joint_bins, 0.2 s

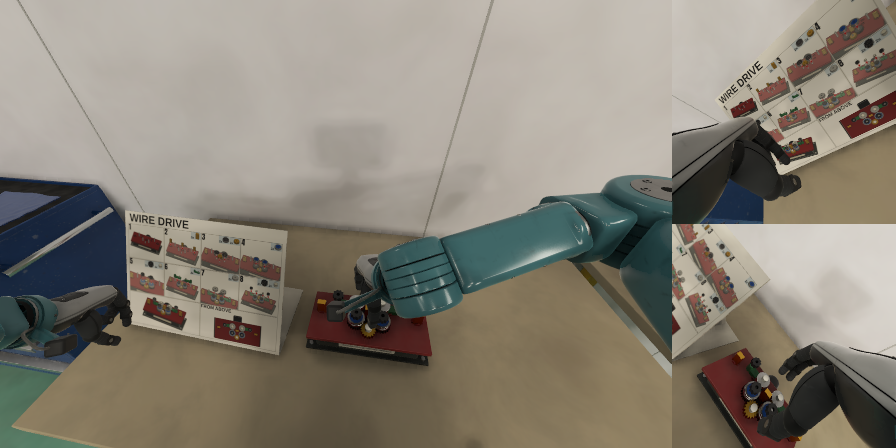R joints 95 34 -96 136 50 -94 103, 389 -96 211, 0 0 -100, 100 -2 0, 65, tips 15 7 125, 24 87 126, 6 87 125. L joints 66 89 -76 129 51 -53 53, 410 371 164, 0 0 -100, -100 1 0, 9, tips 15 -29 125, 15 -64 125, 6 -44 74. Torso joints 378. Base. Camera 132 -9 597, 79 -9 -61, -11 -99 0

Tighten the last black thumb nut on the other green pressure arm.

128 131 129 134 129 127 128 172 128 128 128 128 128 128 128 128 128 128 128 128 128 128 128 128 26 128 128 128 128 128 128 128 128 128 128 128 128 128
